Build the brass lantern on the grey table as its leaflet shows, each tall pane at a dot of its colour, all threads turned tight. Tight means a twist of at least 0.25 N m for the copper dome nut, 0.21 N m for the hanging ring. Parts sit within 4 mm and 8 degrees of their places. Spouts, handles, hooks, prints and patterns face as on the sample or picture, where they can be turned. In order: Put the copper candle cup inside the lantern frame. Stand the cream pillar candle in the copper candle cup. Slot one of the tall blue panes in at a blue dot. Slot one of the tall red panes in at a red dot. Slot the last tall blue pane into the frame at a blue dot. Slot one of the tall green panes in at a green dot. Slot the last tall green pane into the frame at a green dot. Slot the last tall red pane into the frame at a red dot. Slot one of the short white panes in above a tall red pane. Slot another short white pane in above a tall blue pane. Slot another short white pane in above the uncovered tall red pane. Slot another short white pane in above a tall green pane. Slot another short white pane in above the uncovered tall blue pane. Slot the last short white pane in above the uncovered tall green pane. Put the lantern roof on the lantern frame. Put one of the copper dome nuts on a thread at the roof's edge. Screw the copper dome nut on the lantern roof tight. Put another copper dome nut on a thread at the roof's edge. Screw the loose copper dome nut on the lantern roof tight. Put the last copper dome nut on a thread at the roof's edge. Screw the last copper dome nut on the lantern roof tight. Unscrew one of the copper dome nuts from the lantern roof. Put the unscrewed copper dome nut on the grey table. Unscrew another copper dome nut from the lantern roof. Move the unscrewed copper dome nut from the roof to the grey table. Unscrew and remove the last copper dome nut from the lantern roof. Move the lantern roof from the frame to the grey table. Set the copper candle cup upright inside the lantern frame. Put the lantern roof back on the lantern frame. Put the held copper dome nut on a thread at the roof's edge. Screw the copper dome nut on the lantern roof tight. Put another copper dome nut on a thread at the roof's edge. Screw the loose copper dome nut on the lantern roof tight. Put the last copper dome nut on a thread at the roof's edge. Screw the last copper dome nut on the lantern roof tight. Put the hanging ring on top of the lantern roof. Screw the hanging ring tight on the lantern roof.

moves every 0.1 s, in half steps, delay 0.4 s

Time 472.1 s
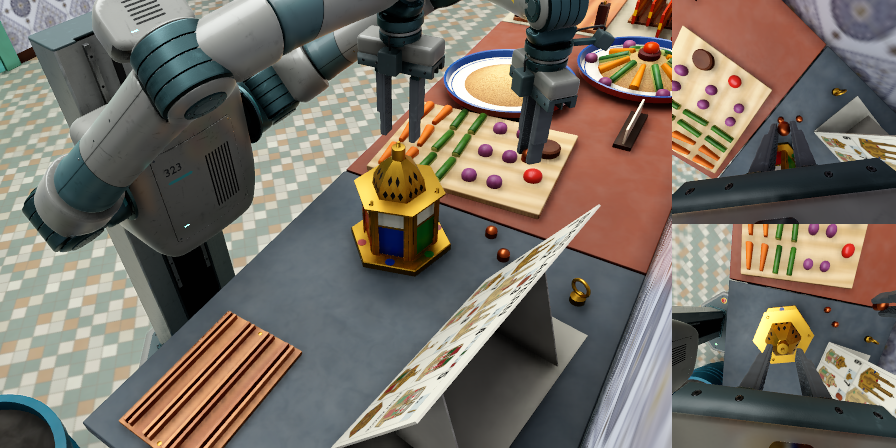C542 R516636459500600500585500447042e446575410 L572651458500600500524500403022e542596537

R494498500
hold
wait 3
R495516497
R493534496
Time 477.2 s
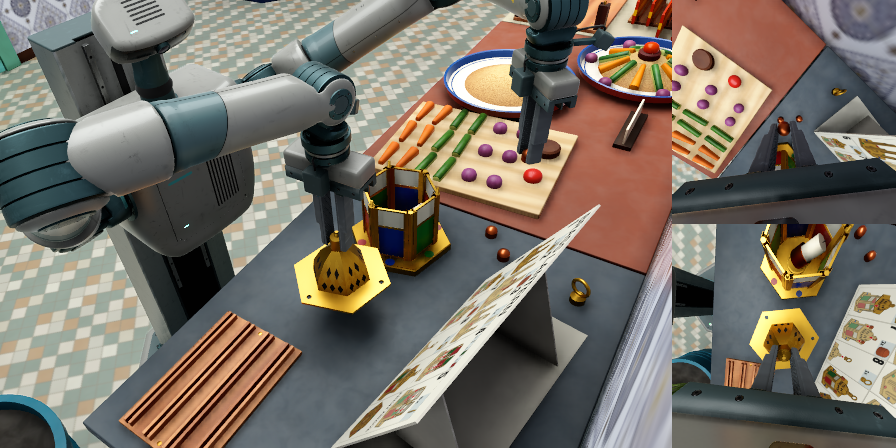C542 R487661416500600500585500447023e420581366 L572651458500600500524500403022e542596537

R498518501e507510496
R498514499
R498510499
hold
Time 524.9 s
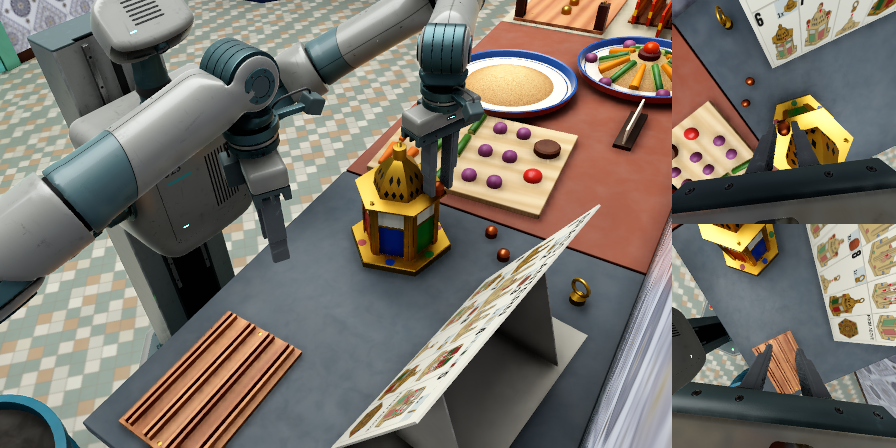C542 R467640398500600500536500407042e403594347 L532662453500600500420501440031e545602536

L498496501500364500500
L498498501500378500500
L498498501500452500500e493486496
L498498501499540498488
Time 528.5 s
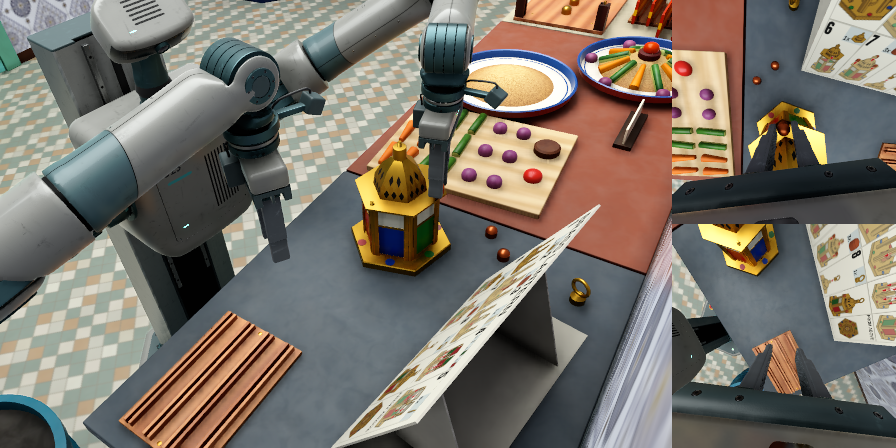C542 R467640398500600500536500407042e403594347 L532662453499600500487500401027e542596537

L498498501500598500500e517526493
L498500501500628500500
L498500501500636500500
L498500501500638500493e520534490
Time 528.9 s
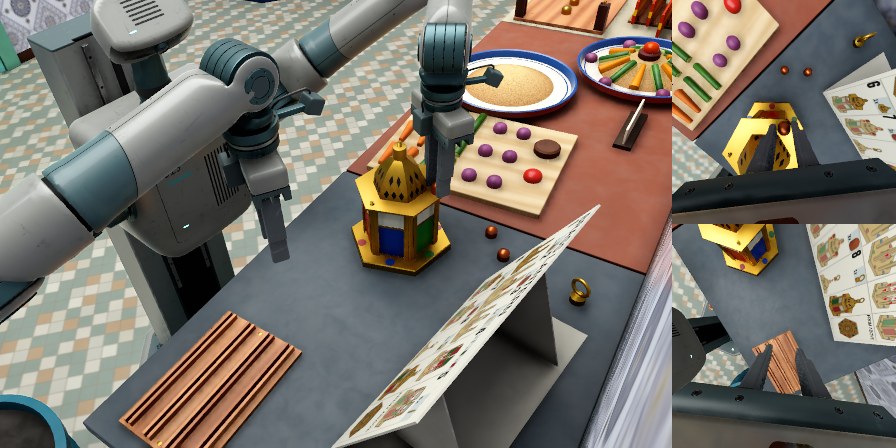C542 R467640398500600500536500407042e403594347 L532662453500600500531500405023e540593538

L498500501500638500500
L498498501500630500504
L498498501500594500500
hold
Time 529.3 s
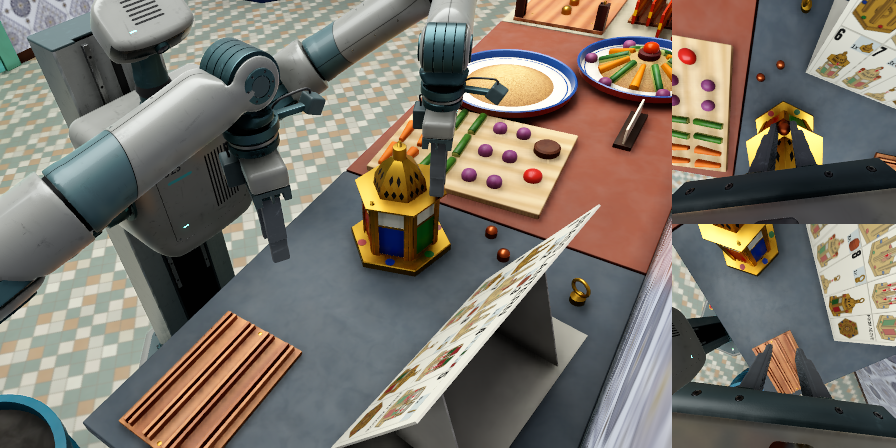C542 R467640398500600500536500407042e403594347 L532662453500600500468500405023e543597537

hold
hold
L498498499500502500500
hold
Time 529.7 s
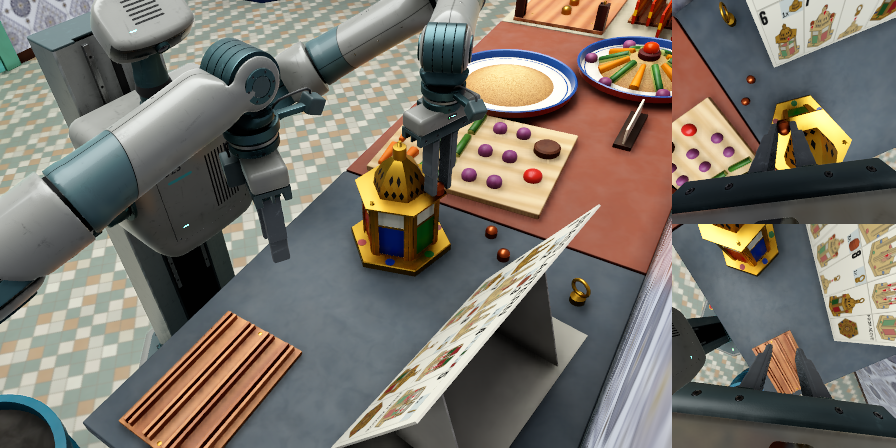C542 R467640398500600500536500407042e403594347 L532662453500600500416500445023e546602536

hold
hold
L498498499500456500510
L498498499500412500505e488478501
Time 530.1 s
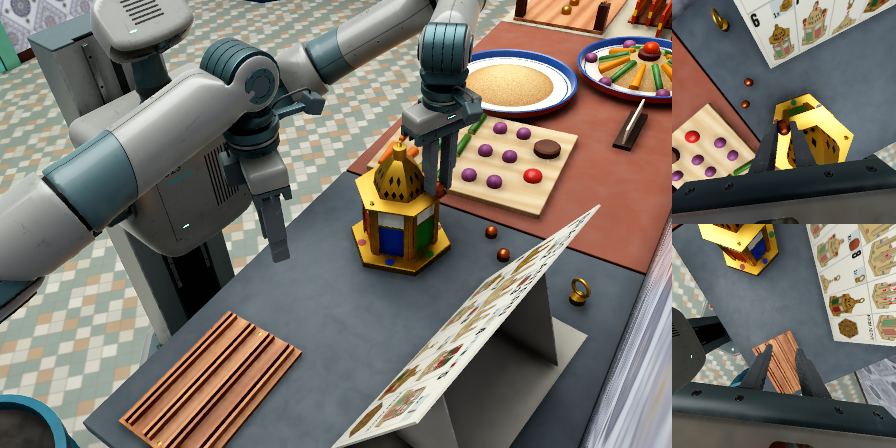C542 R467640398500600500536500407042e403594347 L532662453500600500414500449023e546603536

L498498501500378500500
L498498501500366500500
L499498502500364500500e482466503
L498498501499364498500
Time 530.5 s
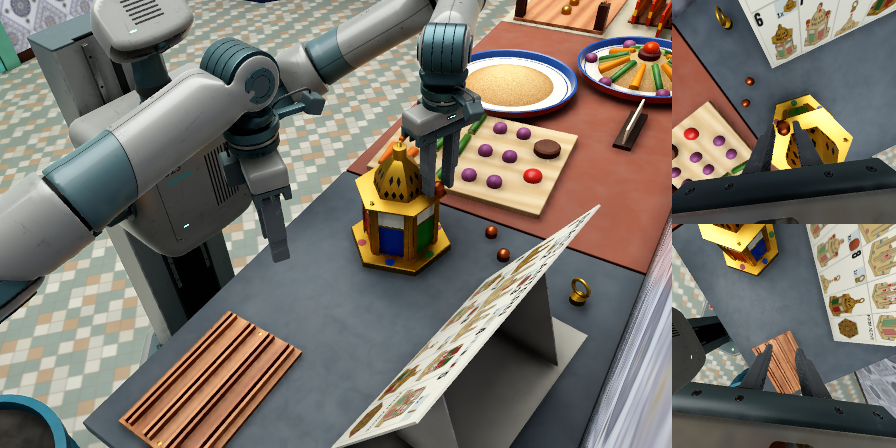C542 R467640398500600500536500407042e403594347 L532662453500600501420500440033e546603536

L498498501499364498500
L496498501500378500500
L496498501500452500500e493488498
L498498501500540500488
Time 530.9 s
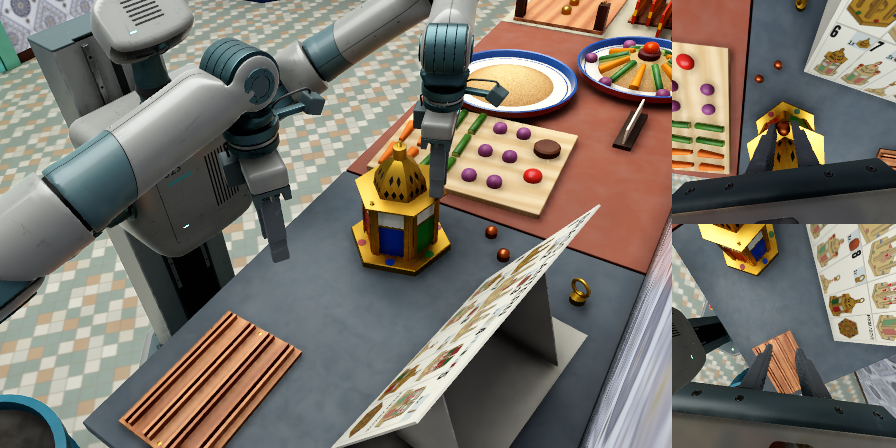C542 R467640398500600500536500407042e403594347 L532662453499600500482500402028e543598537

L498498501500608500500
L498498501500638500500e521536494
L498498501500646500500
L498498501500648500500
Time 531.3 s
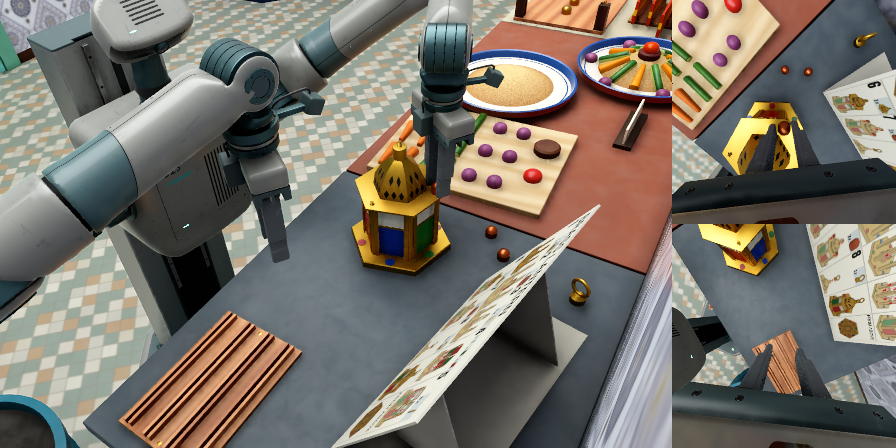C542 R467640398500600500536500407042e403594347 L532662453500600500535500406025e540593538

L498498501500646500504e521536492
L498498501500632500500
L498498501500554500500
L498498501500464500510e496492499
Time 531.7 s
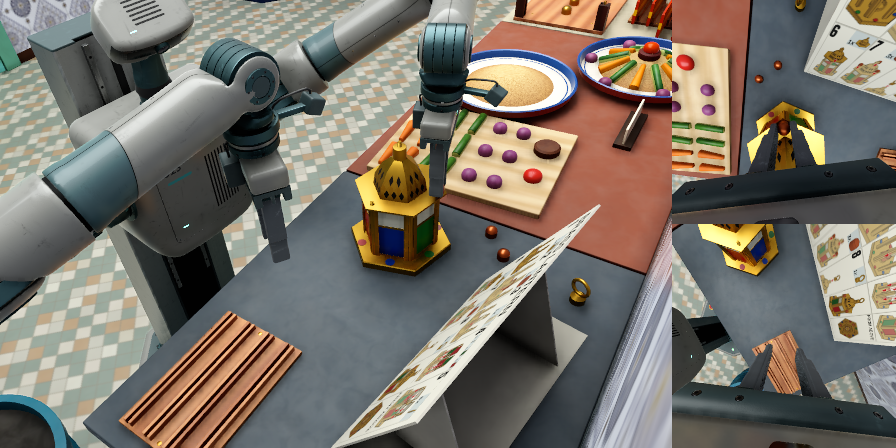C542 R467640398500600500536500407042e403594347 L532662453500600500462500407023e543597537

L498498501500392500505
L498498499500364500500
L498498501500356500500e482464501
L498498501500354500500
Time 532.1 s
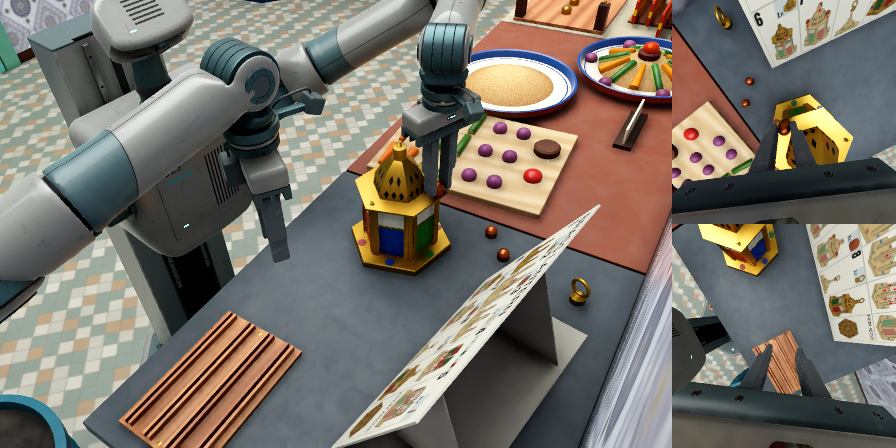C542 R467640398500600500536500407042e403594347 L532662453500600500417500444033e546603536

L498498501500354500500
L498498501499368498500
L498498501500446500500e491484496
L496498501500536500488
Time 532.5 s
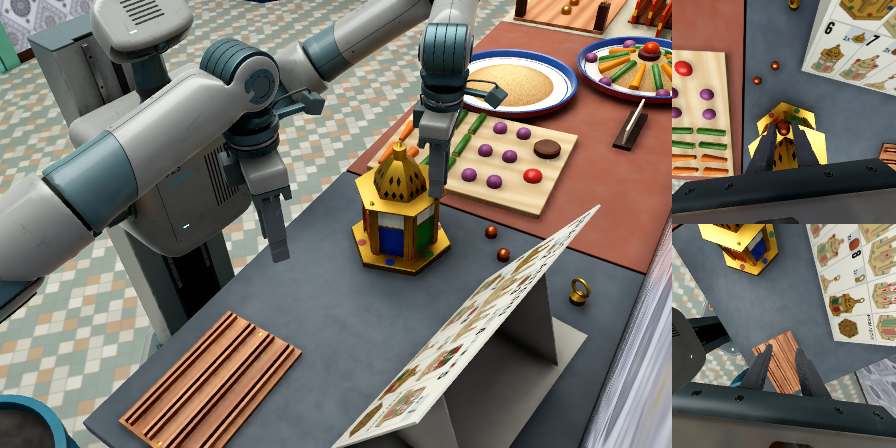C542 R467640398500600500536500407042e403594347 L532662453500600500477500403028e543598537

L498498501500606500500
L498498501500636500500
L498498501500644500500e521538492
L498498501500648500500
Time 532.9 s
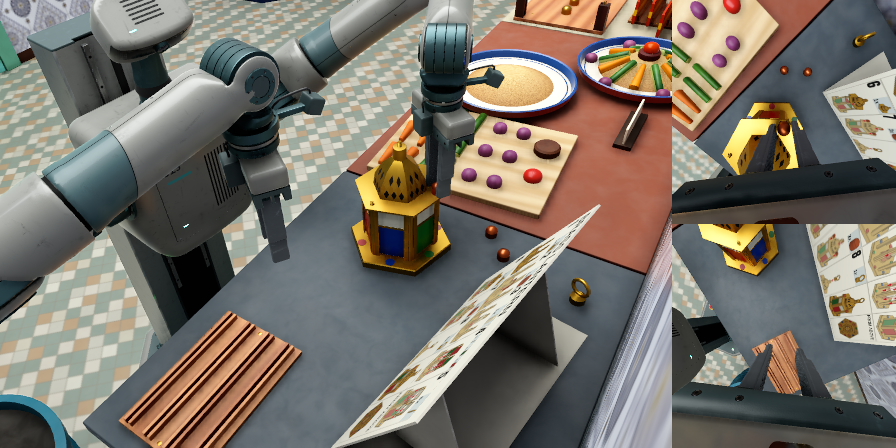C542 R467640398500600500536500407042e403594347 L532662453500600500529500404026e541593538

L498498501499648498500
L498498501500632500500e517532493
L498498501500554500500
L498498501500464500510
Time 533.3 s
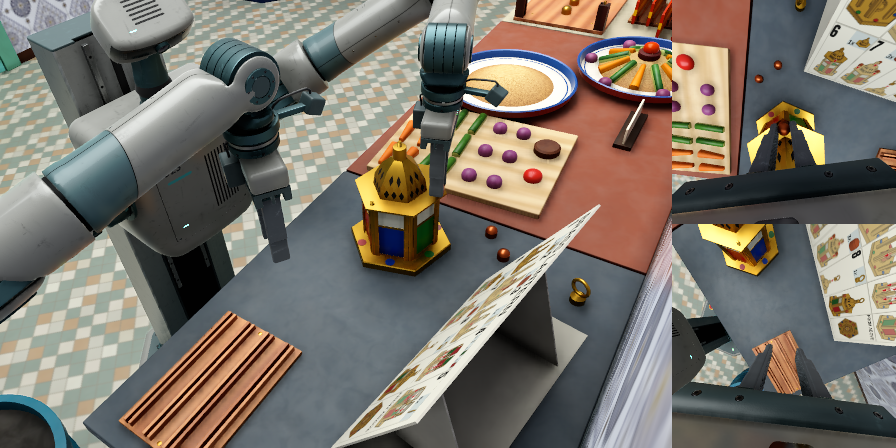C542 R467640398500600500536500407042e403594347 L532662453500600500462500407022e543598537

L498498501500394500506e488474501
L498498501500364500500
L498498501499354498500
L498498501499352498500e479464500
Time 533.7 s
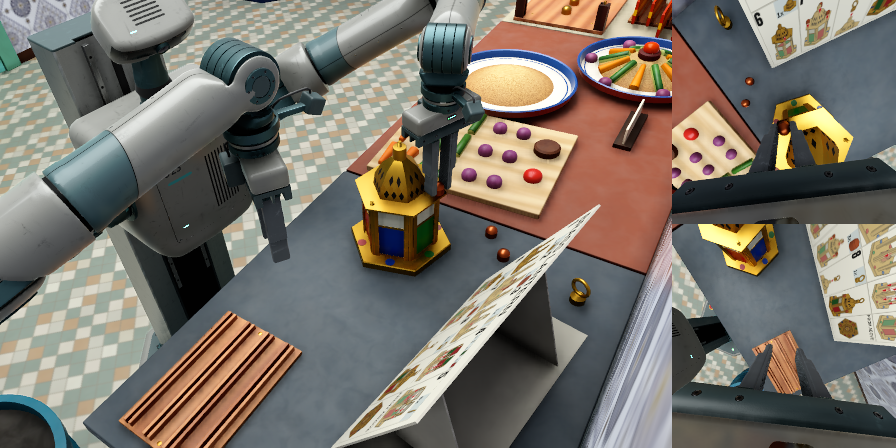C542 R467640398500600500536500407042e403594347 L532662453500600500417500444022e546603536

L498498501500352500500
L498496499500368500500
L498496501500444500500
L496498501500530500488e505506495
